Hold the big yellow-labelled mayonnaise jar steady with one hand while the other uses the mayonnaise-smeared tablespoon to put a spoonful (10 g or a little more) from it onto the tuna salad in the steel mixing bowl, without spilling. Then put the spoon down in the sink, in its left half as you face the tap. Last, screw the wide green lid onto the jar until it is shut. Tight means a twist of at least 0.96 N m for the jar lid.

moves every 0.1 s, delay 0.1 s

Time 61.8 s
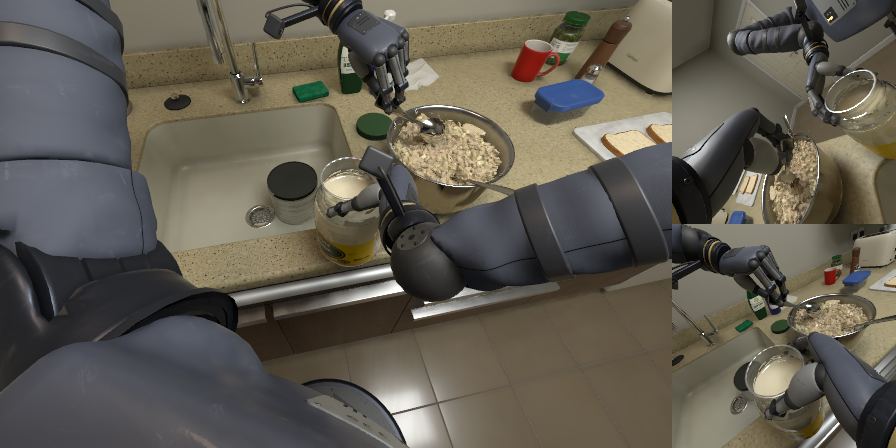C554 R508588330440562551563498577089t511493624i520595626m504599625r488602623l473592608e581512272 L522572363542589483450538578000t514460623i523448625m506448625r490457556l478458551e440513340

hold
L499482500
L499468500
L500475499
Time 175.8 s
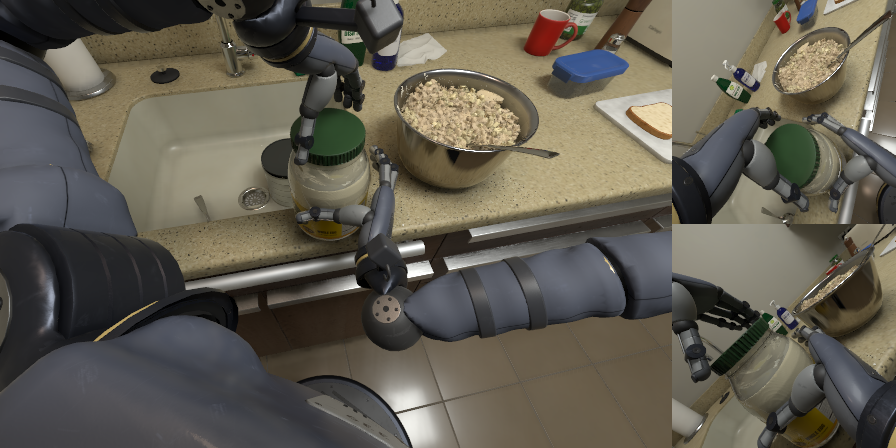C554 R500585331430511570569489571096t515466608i521626610m504627611r487627608l470622587e589557278 L499563333498600498453497412096t515522618i521386619m504385620r488384616l473392599e412532335

Rt500502501i500500499m500501498 L500500500501482499500t500505497i500501500m500501500
Rt500505503i500497502m500499500r500496503l501497503 L500500500501482499500t500499500i500498499m500501500
Ri500497502l500498503 L500500500501482500500i500497499
R500500501l500498502 L500500500501482500500i500499500e516483502
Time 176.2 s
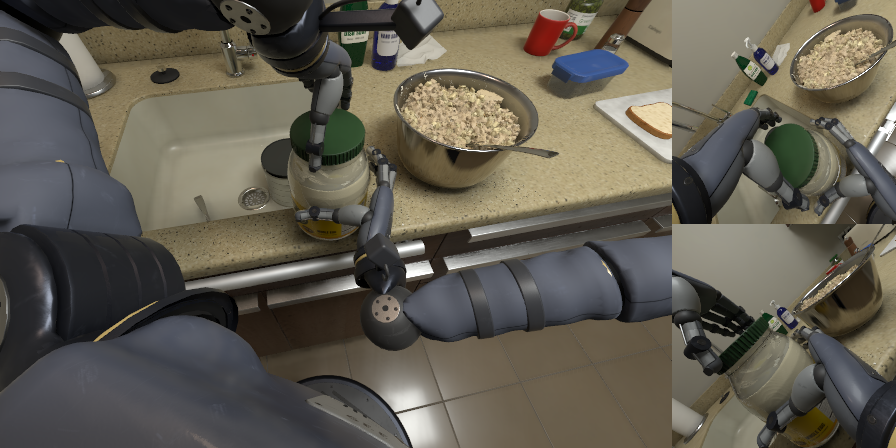C554 R500585331430510570569489571096t516467610i521624611m504627611r487623612l471619590e589559278 L499563333499600499478499402096t515523617i521388620m504387621r488386617l473392599e419527338

Ri500499501m500498501r500498501l500498502 L501500500501483500500t500498501i500502502m500503502r500504502l499507504e513479499
Rt499503502i500499501 L500499500501486499500t500491505i500511506m500511504r500511504l499513507e511482497
Rr500499501 L500500500500490500500t500489505i500512505m500512504r500511504
Rm500499501r500499501 L500500501500495500500t500488504i500514504m500511502r500510502
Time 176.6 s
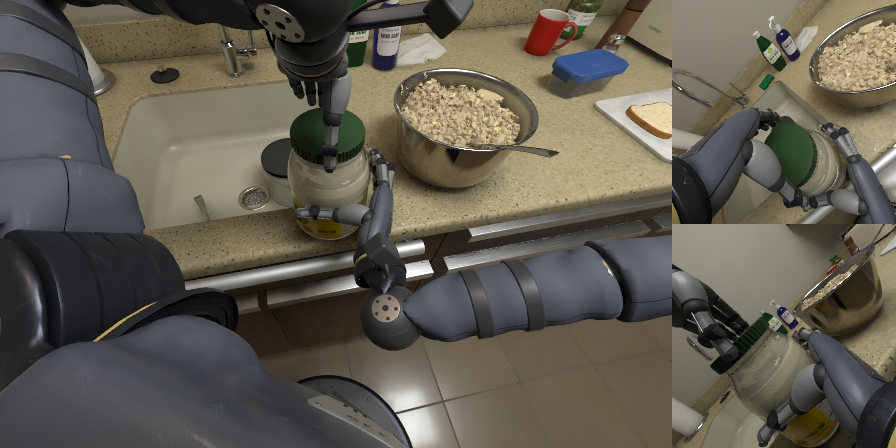C554 R500584331429510570569489571096t516470612i521621613m504624613r487620613l472616594e589558278 L499563333500600501503501400096t515518620i521389622m504390623r488390619l473400605e425520338

Rt500503502i500499501 L500501501500498500500t500492502i500510501m500507501r500507501
Rt499498499i500503498m500500501r500505496l499505495 Lt500502499i500501500m500505500r500505500
Rt499497498i500498502m500498503r500496503l500496503 L500500501t501495501i500504501m500502500r500506500
Ri500490508m500489509r500488508l500488509 Lt501478504i499512503m500506501
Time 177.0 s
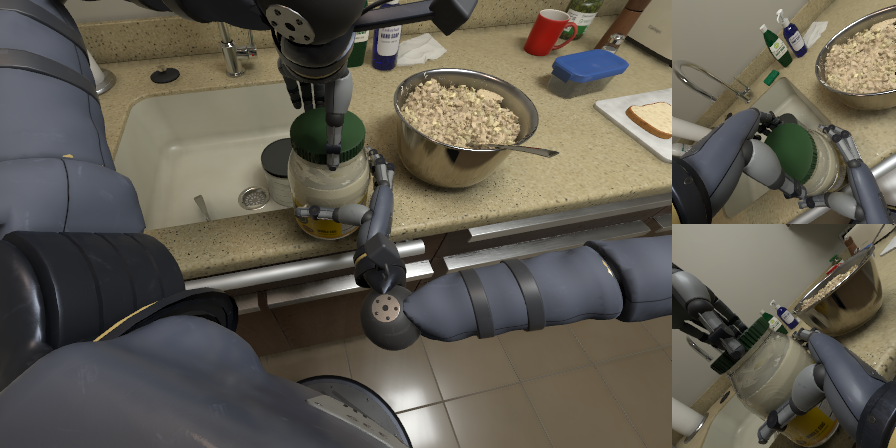C554 R500584331430510570569489571096t516471613i521621614m504624613r488620613l472617593e589558278 L499563333500600501508501400096t514512623i521400625m504400625r488401622l473408608e426519338

Ri500489508m500488508r500488508l501489509 Lt501461503i499521502m500509500
Ri500486508m500487508r500488506l500492506 Lt501457502i499522502m500511500
Rt500505503i500492503m500499500r500497501l500498501 Lt501456502i499526500m500516499r500502500l500498499
Rt500507504i500494502 Lt502454502i500527500r500507501l500501500
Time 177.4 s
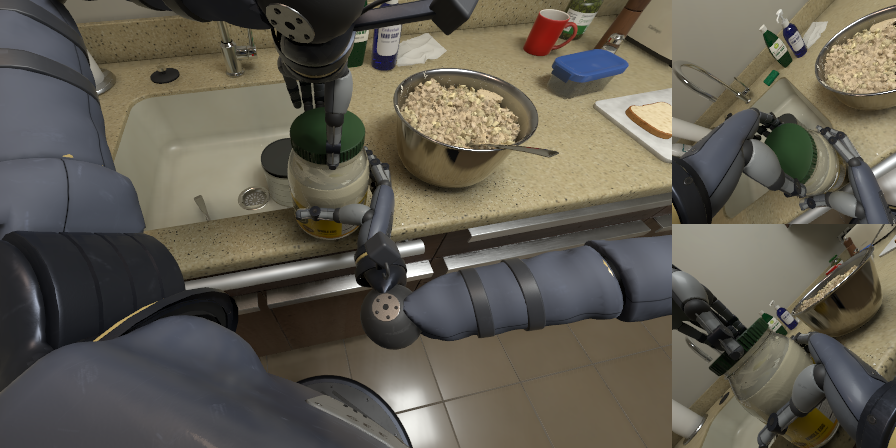C554 R500584331430510570570489571096t515467610i521615620m504612622r488609620l472607601e589558278 L499563333500600501508501400093t514510623i521402626m504401625r488405621l473408608e426519338

Rt500507504i500496501m500502497 Li500526500
Rt500502501i500496502m500501499 Lt502454502
Rt499500501i500492504m500497502r500498501l500499501
Rt499503502i500490504m500497502r500497501l500498502
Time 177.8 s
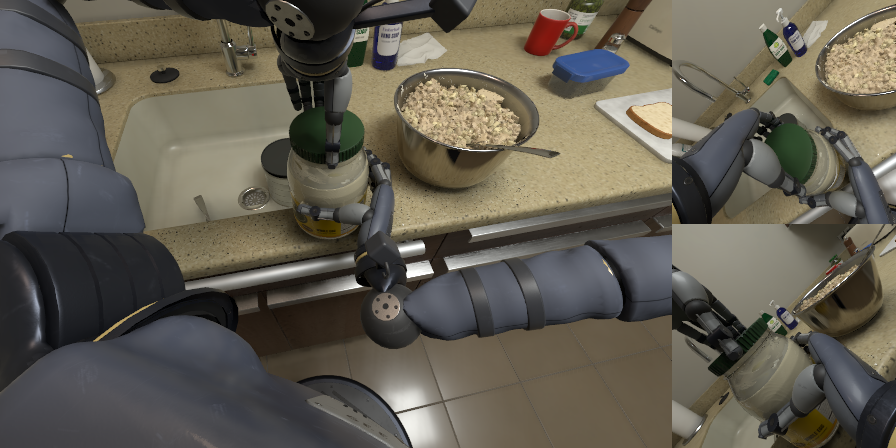C554 R500584331430510570570489571096t515475615i521613620m504613620r488609620l472606601e590558278 L499563333500600500508500400093t514510624i521402625m504401625r487406622l474412609e426519338

Rt500505503i500490504r500497501
Ri499492503 Lt504454502r501505500
Ri499492503m500499500
Rt500503501i499490503r500497501
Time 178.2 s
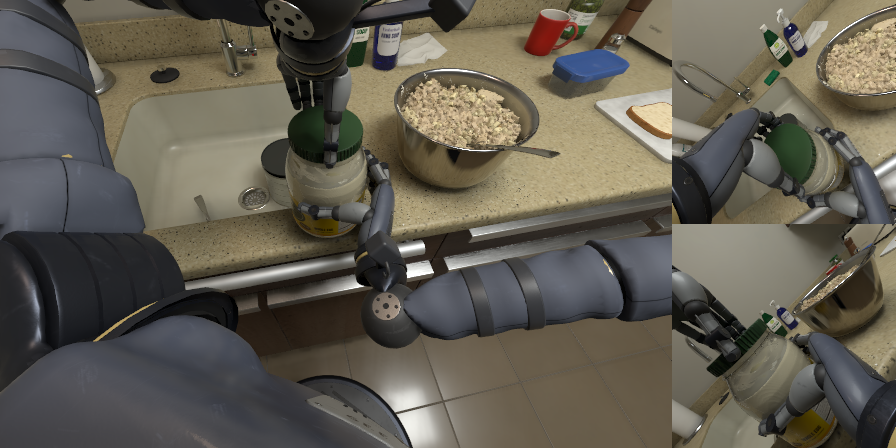C554 R500584331430510570569489571096t515477617i522612621m504611622r488607621l472604603e590558278 L498562334500600501508501400093t512510623i521402625m504401625r487406622l474412610e426519338

Rt499504501i499489504 Lt506455502
Rt498505501m500499500
hold
Rt498506502i500488504m500498500
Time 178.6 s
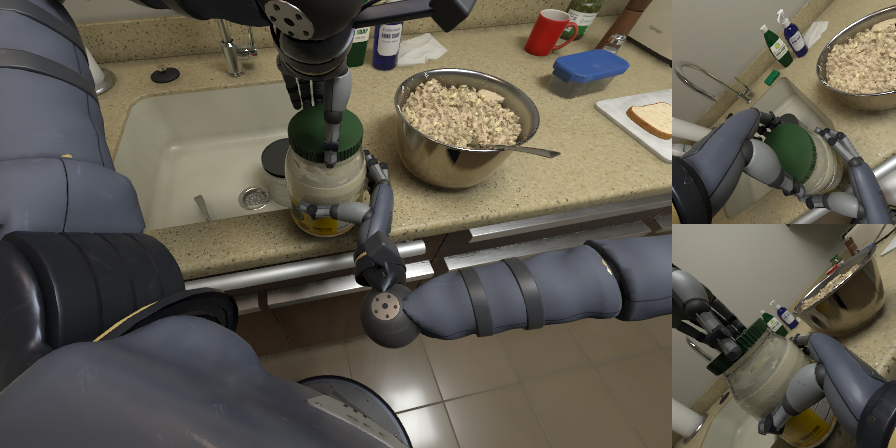C554 R500584331430510570569488571096t516478617i521612621m504610622r488606622l472604603e590558278 L498562334500600501508501400093t513510624i521402625m504401625r488405621l474412610e426519338

Rt497507502i500486504r500497501
hold
Rt496509503i500487504m500498501
Rt496510503i500487504
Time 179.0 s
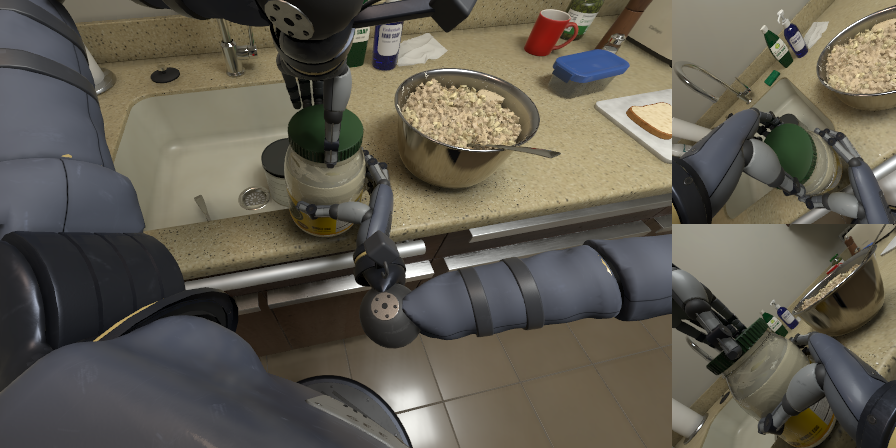C554 R500584331430510570569489571096t516478618i521610622m504609622r488605622l472604603e590558278 L498562334500600501508501400093t513510624i521402625m504401625r488406621l474412610e426519338

Rt496511504i500486505m500497501 L501500500500500500500
hold
Rt496512504i500484505r501497501
Rt499523505i499479506m500491503r500498501l500496502 L502500499
